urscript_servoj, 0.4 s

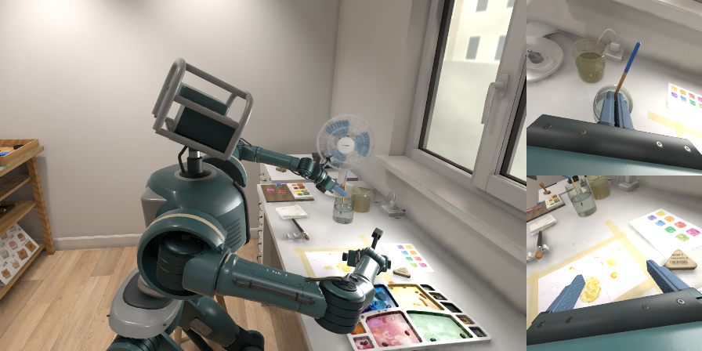R joints 80 11 -100 75 -69 21 -32, 527 163 41, 18 83 -53, 98 -22 -1, 110. L joints 52 92 -60 109 -134 42 56, 511 517 128, 78 23 -59, 29 -96 0, 4. Torso joints 259. Base. Camera 222 -799 675, -3 94 -34, 100 4 2
servoj([1.3909, 0.1864, -1.7423, 1.3099, -1.2092, 0.3655, -0.5558]) # right
rq_move(0) # right
servoj([0.9153, 1.6115, -1.0438, 1.9091, -2.3325, 0.7386, 0.9754]) # left
rq_move(246) # left
set_torso([0.259])
set_base([0.000, 0.000, 0.0000])

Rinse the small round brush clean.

servoj([0.9582, 1.6213, -0.9803, 1.9158, -2.2256, 0.8118, 0.8799]) # left
rq_move(255) # left
